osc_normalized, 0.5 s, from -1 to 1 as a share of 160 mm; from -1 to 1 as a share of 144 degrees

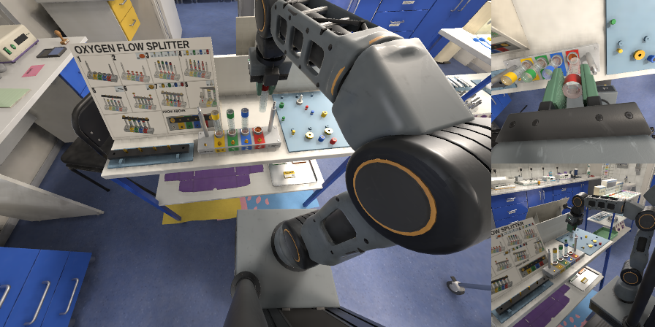R 441 106 205, 27 2 -96, 10 -100 1, 23. Base. Camera 8 166 495, 52 -1 -86, -1 -100 0

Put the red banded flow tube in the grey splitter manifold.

[-0.048, 0.042, -0.316, -0.001, 0.001, -0.001, 0.72, 0.000, 0.000, 0.000]
